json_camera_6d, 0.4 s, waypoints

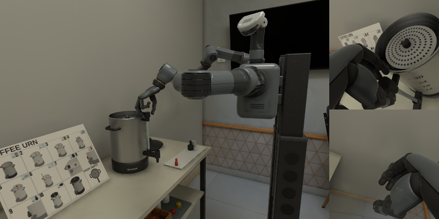R 227 -173 1508, 3 98 21, -66 -14 74, 30, tips 16 23 124, 26 70 125, 6 70 125, -13 40 66. L -87 14 1074, 3 98 21, 98 -7 19, 36, tips 17 -21 123, 26 -73 125, 6 -73 124, -13 -40 67. Base. Camera 539, -3 -98 -20
{"right": {"position": [0.227, -0.173, 1.508], "rotation": [-0.754, 0.158, -0.638, -0.656, -0.138, 0.742], "gripper": 0.030, "thumb": [0.016, 0.023, 0.124], "index": [0.026, 0.070, 0.125], "middle": [0.006, 0.070, 0.125], "ring": [-0.013, 0.040, 0.066]}, "left": {"position": [-0.087, 0.014, 1.074], "rotation": [-0.196, -0.197, 0.961, 0.980, -0.069, 0.185], "gripper": 0.036, "thumb": [0.017, -0.021, 0.123], "index": [0.026, -0.073, 0.125], "middle": [0.006, -0.073, 0.124], "ring": [-0.013, -0.040, 0.067]}, "base": [0.000, 0.000, 0.000]}

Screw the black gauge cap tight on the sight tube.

{"right": {"position": [0.227, -0.173, 1.507], "rotation": [-0.754, 0.158, -0.638, -0.656, -0.139, 0.742], "gripper": 0.031, "thumb": [0.017, 0.023, 0.123], "index": [0.026, 0.070, 0.125], "middle": [0.006, 0.069, 0.125], "ring": [-0.013, 0.040, 0.066]}, "left": {"position": [-0.086, 0.014, 1.073], "rotation": [-0.216, -0.187, 0.958, 0.976, -0.076, 0.205], "gripper": 0.036, "thumb": [0.017, -0.021, 0.123], "index": [0.026, -0.074, 0.125], "middle": [0.006, -0.073, 0.124], "ring": [-0.013, -0.040, 0.066]}, "base": [0.000, 0.000, 0.000]}
